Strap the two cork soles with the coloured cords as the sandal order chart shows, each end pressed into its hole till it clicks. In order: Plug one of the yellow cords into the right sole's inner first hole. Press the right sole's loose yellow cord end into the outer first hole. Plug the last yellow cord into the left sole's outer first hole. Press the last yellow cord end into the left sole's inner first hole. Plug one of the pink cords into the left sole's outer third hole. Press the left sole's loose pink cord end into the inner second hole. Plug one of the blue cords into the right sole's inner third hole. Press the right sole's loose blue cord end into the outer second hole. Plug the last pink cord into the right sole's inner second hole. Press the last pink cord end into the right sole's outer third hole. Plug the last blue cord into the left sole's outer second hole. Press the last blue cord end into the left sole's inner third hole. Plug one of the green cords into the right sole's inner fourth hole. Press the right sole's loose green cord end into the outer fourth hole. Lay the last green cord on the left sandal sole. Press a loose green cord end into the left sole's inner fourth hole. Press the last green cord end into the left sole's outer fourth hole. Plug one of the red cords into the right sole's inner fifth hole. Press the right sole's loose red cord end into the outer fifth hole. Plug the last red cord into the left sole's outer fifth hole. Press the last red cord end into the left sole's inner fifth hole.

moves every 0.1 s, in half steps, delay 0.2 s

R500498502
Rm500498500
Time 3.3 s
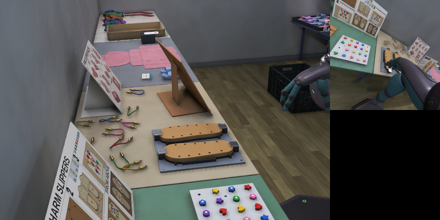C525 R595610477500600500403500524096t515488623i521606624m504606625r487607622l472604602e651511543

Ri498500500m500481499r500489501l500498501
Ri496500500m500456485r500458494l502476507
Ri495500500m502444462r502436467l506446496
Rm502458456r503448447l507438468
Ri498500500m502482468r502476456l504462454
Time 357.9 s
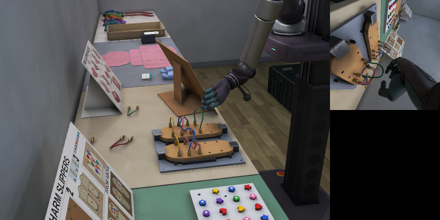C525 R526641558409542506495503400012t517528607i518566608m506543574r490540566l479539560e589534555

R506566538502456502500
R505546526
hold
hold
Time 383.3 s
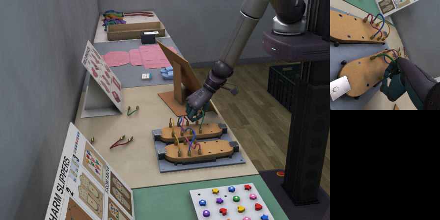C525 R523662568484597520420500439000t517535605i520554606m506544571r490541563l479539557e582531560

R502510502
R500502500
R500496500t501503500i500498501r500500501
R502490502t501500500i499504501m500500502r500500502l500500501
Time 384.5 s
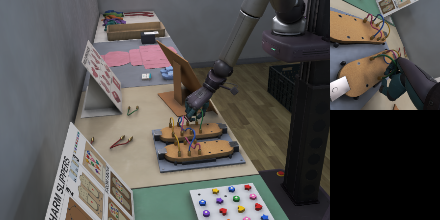C525 R522662568484597521420500439000t518536606i519558608m506543574r490540566l479539559e582530561

Ri500495500
Rt500496500
Ri501495499
Ri501495499
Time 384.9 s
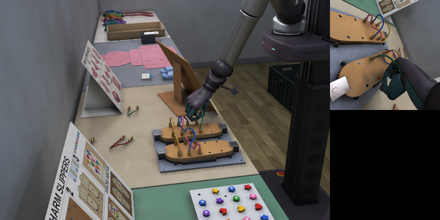C525 R522661568484597521420500439000t518536607i519554608m506543574r490540566l479539559e582530561

Ri501495499
Rt500503499i500497498
Rt501512494i502491493m500500497r500500498l500500498
Rt502519490i504485488r500500497l501500497
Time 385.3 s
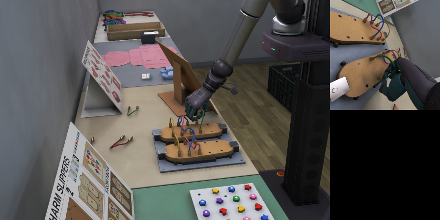C525 R522661568484597521420500439000t518533606i520550608m506543574r490540566l479539559e582530561

R502500502t502520488i504483486m500500497
R502502500m500500497r500500497l501501497
R502504502m500500497r500500497
R503506503m500500497l500500498
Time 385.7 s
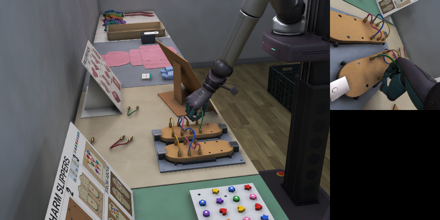C525 R522662568484597521420500439000t518536606i519550607m506544571r490540563l479539556e582530561

R505506503i504482487m500500497r500500497l500500498
R505508505m500500497l500500498e504512493
R505508505m500500497r500501497l500501498e504512493
R505510505m500500497l500501498e502514492
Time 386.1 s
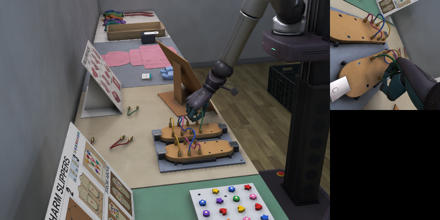C525 R523662568484597521420500439000t518536605i519550607m506544567r490540559l479540553e582531560

R505512505e499514494
R505514505m500501498r499501499l500501499e499516494
R505516507t502519489
Rr499501499
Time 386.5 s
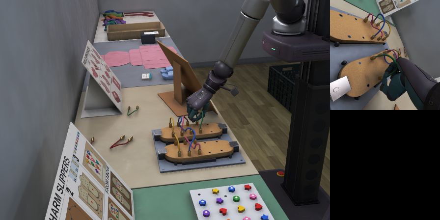C525 R523663568484597521421500439000t519537605i519550607m506544564r491541557l479541551e583532560

Rr500501499
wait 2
R503508505t501517491i503485490
R503500503t500509496i501494496m500499504r500499502l501498502
R502496500t499496501i498510500m500499509r500498505l501498506
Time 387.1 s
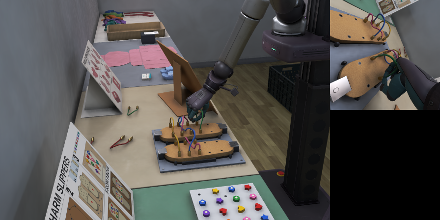C525 R523663568484597520421500439000t519537605i520551606m506545563r490542556l478542551e582532560

R502492500t499491501i498515501m500500507r500498509l500498505
R505482497t499489502i498516501m500500504
R507466495i499509501m500500502l500500502
R510442492t500498500i500502500m500500503r500500502
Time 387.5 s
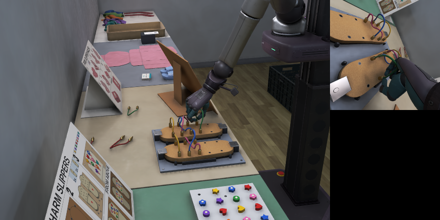C525 R523662568485597521420501439006t518532606i518562607m506544571r490540563l478539556e583531560

R511422488m500500503l501500502
R510406492t500501500
R507396495l500500502
R504380501
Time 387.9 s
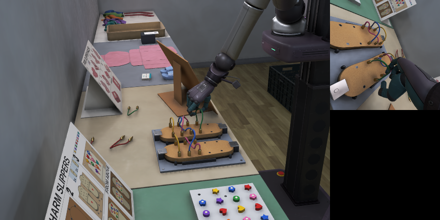C525 R524653566484597521421500439013t518527606i518567607m506544574r490540566l479539558e586524562

R502374502l500500501
R502404502
R501448504
hold
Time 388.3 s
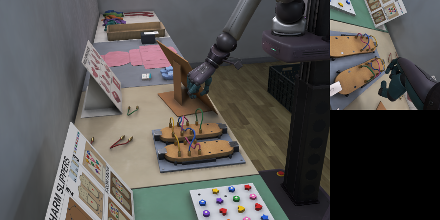C525 R524633565484597521421500439012t517528607i518566607m506544574r490540566l479539560e593507571

hold
hold
hold
B504500500
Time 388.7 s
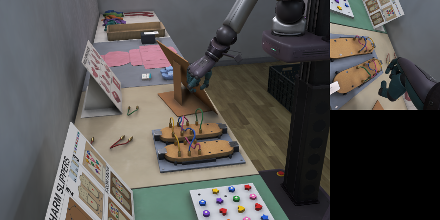C525 R524629565484596521420500439012t517528606i518566607m506544574r490540566l479539560e596502576

B515500500
B530499501
B544498502
B552498502
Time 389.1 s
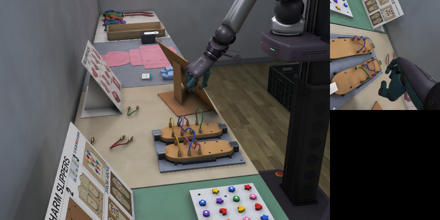C525 R520629565484596521421500439012t517528606i518566607m506544574r490540566l479539560e590502575

B554498501
B550498501
B541499501
B528499501
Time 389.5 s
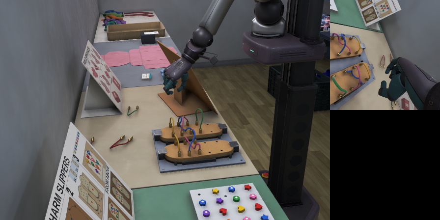C525 R497629562485597521421501439012t517528606i518566607m506544574r490540566l479539560e568502573

hold
hold
hold
hold
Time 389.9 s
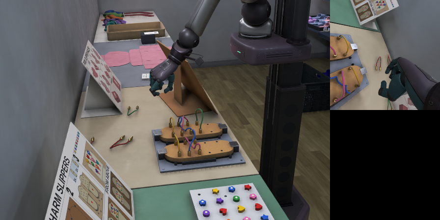C525 R489629562484597521421501439012t517528606i518566607m506544574r490540566l479539560e561501572

R496502501
hold
hold
hold
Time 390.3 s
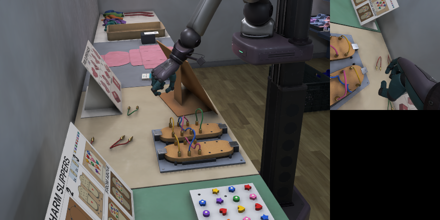C525 R490629562484597521421501439012t517528606i518566607m506544574r490540566l479539560e562502572

R484486500514482491500
R465476500528466484500
R453470510537452480500
R456476523538448478500
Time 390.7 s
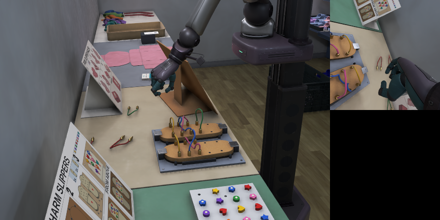C525 R488628561486596526426508433012t517528606i518566607m506544574r490540566l479539560e557500578

R464484533534444477500
R469494538532442477500
R474502543530438478500
R477508546528436478500
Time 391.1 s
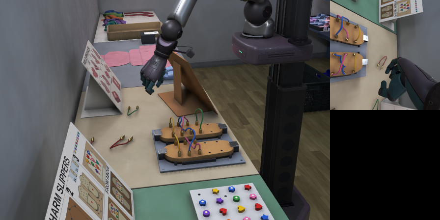C525 R482625565488590541449530419012t517528606i518566607m506544574r490540566l479539560e545498595

R481514549524434477500
R484518554524434477500
R485522556521432478500
R487524558521432478500
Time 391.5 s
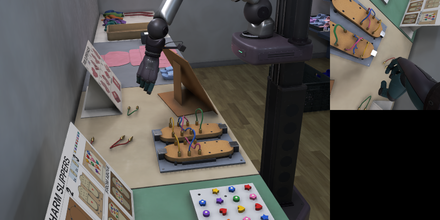C525 R477627574481584551491550414012t517528606i518566607m506544574r490540566l479539560e529505616

R487526558519430478500
R489526559519430480500
R488528561517430479500
R490530561517432479500
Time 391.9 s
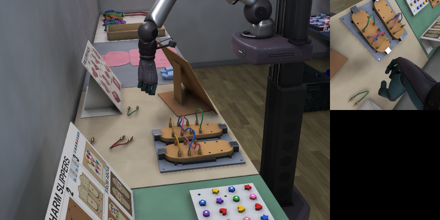C525 R474632584471581551531558425012t517528606i518566607m506544574r490540566l479539560e522514625

R489532565519432478500
R489534565520432476500
R489534565520432474500
R489536567520434474500
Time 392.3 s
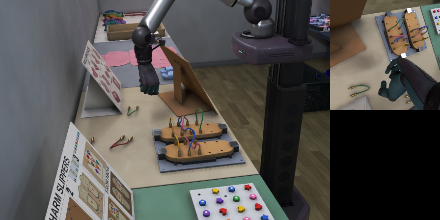C525 R472636593462580546560559447012t517528606i518566607m506544574r490540566l479539560e518519629

R486536569521434472500
R486540571521436470500
R486542571520438466500
R484542570521440462500
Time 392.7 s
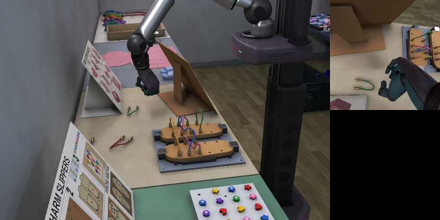C525 R469643605458582539585550487012t517528606i518566607m506544574r490540566l479539560e513529631

R481544572522444458500
R477546573523446454500
R469550571522450450500
R465550564520458449500
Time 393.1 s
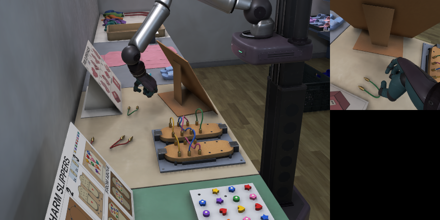C525 R467650616464586536593531518012t517528606i518566607m506544574r490540566l479539560e510537630

R473536545513472462500
hold
hold
hold
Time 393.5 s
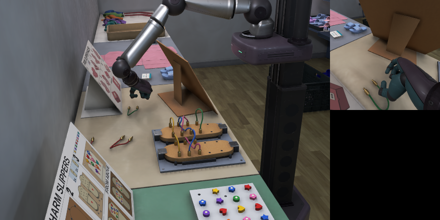C525 R462658626480590538591503542012t517528606i518566607m506544574r490540566l479539560e506555624

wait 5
R502500500
hold
hold
R497512505498510508500
R490526508494520515500
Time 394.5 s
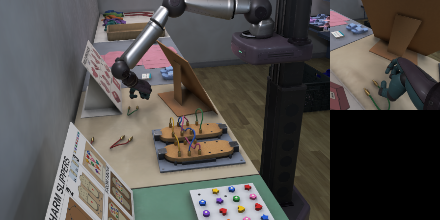C525 R462658626480590539591503542012t517528606i518566607m506544574r490540566l479539560e506555624

R485540511493528521500
R485544513493530523500
R490552518494522517500
R492556525
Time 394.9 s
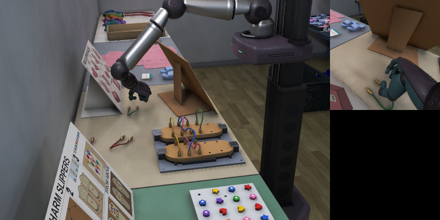C525 R460663627476589539594511532012t517528606i518566607m506544574r490540566l479539560e506559626

R497554522
R499546514
R501532506
R502522502
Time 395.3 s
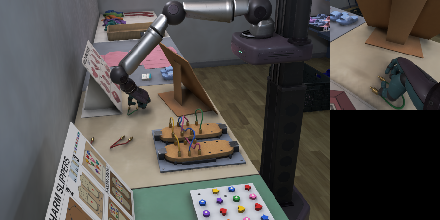C525 R458672630474588539596517524012t517528606i518566607m506544574r490540566l479539560e506566627

R502512502
Ri499500501
hold
Rt500505500i500497502
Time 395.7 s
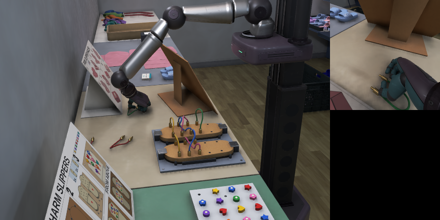C525 R458675630475588539596517524012t517528606i518565606m506544574r490540566l479539560e506569626

hold
hold
Rt500502500i500497501
Rt500502500i500497501
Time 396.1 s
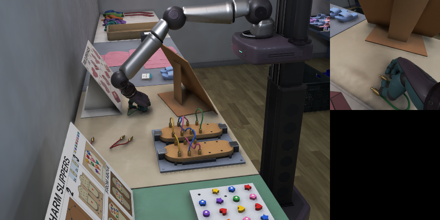C525 R458675630475589539596516525008t517531607i518563607m506544574r490540566l479539560e506569626

Rt500498500i500497501
Rt500496500i500497501
Ri500496501
hold
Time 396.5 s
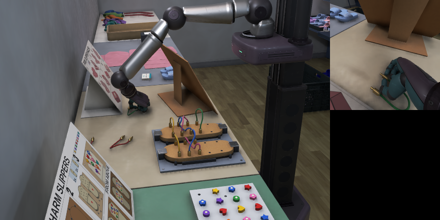C525 R458675630475589539596516525005t517532607i519560607m506544574r490540566l479539560e506569626

Ri500496501
Ri500496501
Ri500496501
Ri500496501
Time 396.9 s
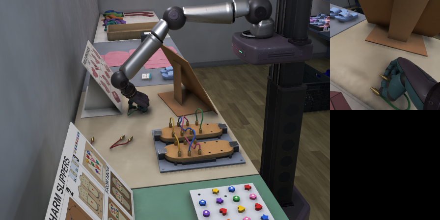C525 R458675630475589539596516525006t517529607i519556607m506544574r490540566l479539560e506569626

Rt500504499i500498499
Rt501511495i501493495m500500497r500500498l500500498
Rt502517492i503488491r500500497l501500497
Rt502516492i503486490m500500497
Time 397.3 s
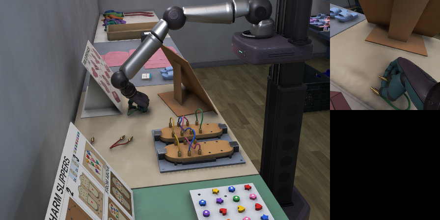C525 R458675630475589539596516525004t517530607i519553608m507544574r490540566l479539560e506569626

Rt502516491i504484490m500500497r500500497l501501497
Ri504484489m500500497r500500497
Rm500500497l500500498
Rm500500497r500500497l500500498
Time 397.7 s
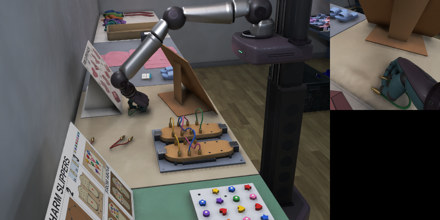C525 R458675630475589539595517525001t518533607i519554608m507544570r490540562l479540556e506569626

hold
Rm500500497r500501497l500501498
R504500501
R504494501m500500497r500501498l500501498
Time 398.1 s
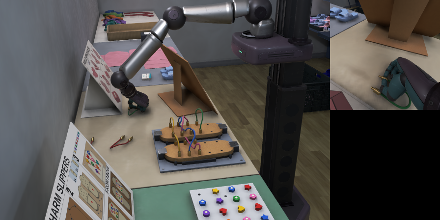C525 R458675631474589539595517525001t518533607i519554608m507544567r490540559l479540553e506569626

R502482500
R504464499498500502500e498470518
R509432496490502506500t501511493i503486490m500501499r499501499l500501499
R517404489483504512500t500506496i502490494m500501499
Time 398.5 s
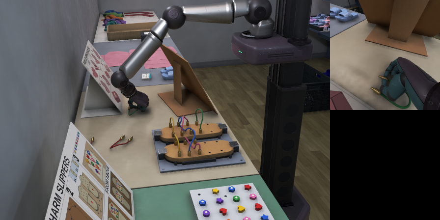C525 R458675630474589539595517525001t518534607i519555608m507544564r490541557l478541552e506568627

R527378480471508518500t500507496
R539366466464510521500t501509495i503488493r500502499
R546362453456516523500t501510494i503486491
R552366442451520524500t501512493i503485490
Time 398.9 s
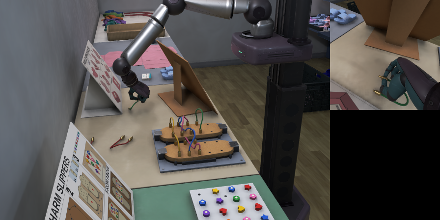C525 R460661628470590532595524521001t517534607i519555609m507545562r490542556l478542551e507551635

R559374429448526523500t502514491i504484488e579382586
R563382420448530521500t502515491i504482487e582400580
R568392411447536518500
R569402403445540514500
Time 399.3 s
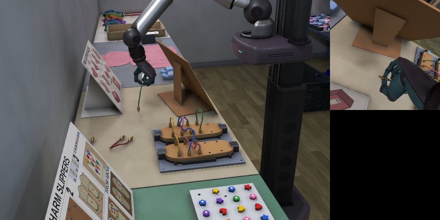C525 R469636617458590509591542499001t517534607i519555609m507545562r490543556l478542551e522522652

R575412396446544512500
R577420390447548508500
R580428385450554505500
R581436379452558501500
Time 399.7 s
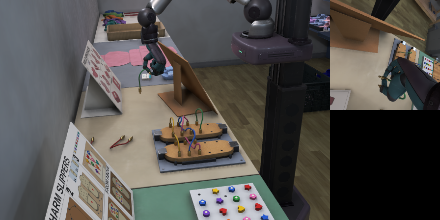C525 R480620600450586493582545465001t517533607i519554609m507545562r490543556l478542551e535510661

R584446376455560498500
R586454374460562497500
R587464372464564496500
R587472370468564497500
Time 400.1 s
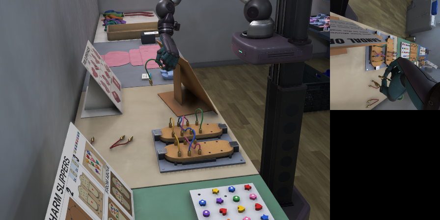C525 R492610582446583489567534434001t517533607i519554609m507545562r490543556l478542551e541504660

R583482380474560496500
R574490392478554497500
R564496408482546498500
R555498420485540501500e551466368
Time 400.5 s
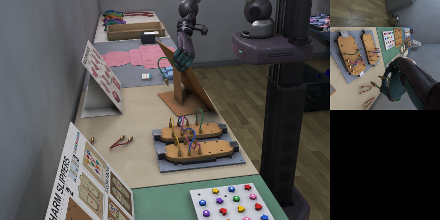C525 R506606561444583494538519410001t517533607i519554609m507545562r490543556l478542551e547492644

R549502431489536502500e550478380
R547504439491534502500e550486390
R547508439493534503500t502514492i504484488e547494396
R547512437495534503500t502513492
